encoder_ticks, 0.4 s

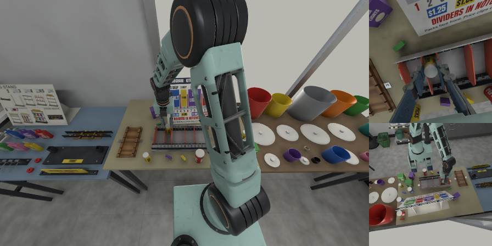R joints -22 30 4 108 -3 42 31, 452 200 897, 0 0 -100, -5 -100 0, 29. Torso joints 346. Base. Camera -4 130 1476, 62 -4 -78, -7 -100 0
1796,2391,2095,3280,2010,2526,2405,29,346,0,0,2048

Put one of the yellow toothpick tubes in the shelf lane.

1796,2396,2095,3283,2009,2516,2405,44,346,0,0,2048
